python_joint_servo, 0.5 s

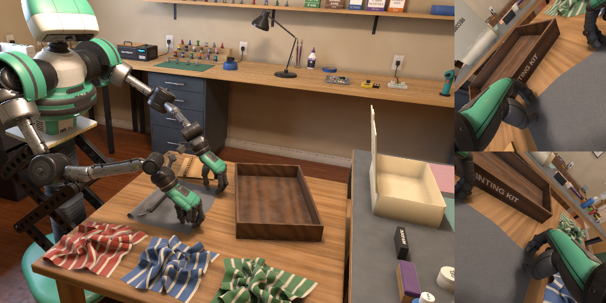R joints 41 13 -18 77 16 -68 9, 648 -180 761, -2 0 -100, 99 11 -2, 24, tips 15 28 125, 24 67 126, 6 67 125, -10 41 66, -22 39 60. L joints 66 17 -68 69 32 -62 47, 645 33 762, -2 -1 -100, -99 11 2, 24, tips 15 -27 124, 24 -66 126, 6 -66 125, -10 -40 66, -21 -39 60. Torso joints 216. Base. Camera 1040 -1003 1425, -29 86 -42, 94 34 4
right.servo_j([0.720, 0.232, -0.322, 1.340, 0.285, -1.192, 0.154])
right.gripper.move(0.024)
right.move_thumb(0.015, 0.028, 0.125)
right.move_index(0.024, 0.067, 0.126)
right.move_middle(0.006, 0.067, 0.125)
right.move_ring(-0.010, 0.041, 0.066)
right.move_little(-0.022, 0.039, 0.060)
left.servo_j([1.159, 0.297, -1.192, 1.203, 0.561, -1.074, 0.827])
left.gripper.move(0.024)
left.move_thumb(0.015, -0.027, 0.124)
left.move_index(0.024, -0.066, 0.126)
left.move_middle(0.006, -0.066, 0.125)
left.move_ring(-0.010, -0.040, 0.066)
left.move_little(-0.021, -0.039, 0.060)
torso.move(0.216)
base.move(0.000, 0.000, 0.000)

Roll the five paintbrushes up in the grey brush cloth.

right.servo_j([0.710, 0.231, -0.326, 1.325, 0.279, -1.176, 0.154])
right.move_index(0.023, 0.067, 0.126)
right.move_middle(0.006, 0.067, 0.126)
right.move_little(-0.021, 0.039, 0.060)
left.servo_j([1.145, 0.291, -1.197, 1.187, 0.548, -1.054, 0.831])
left.move_thumb(0.015, -0.028, 0.124)
left.move_little(-0.022, -0.039, 0.059)
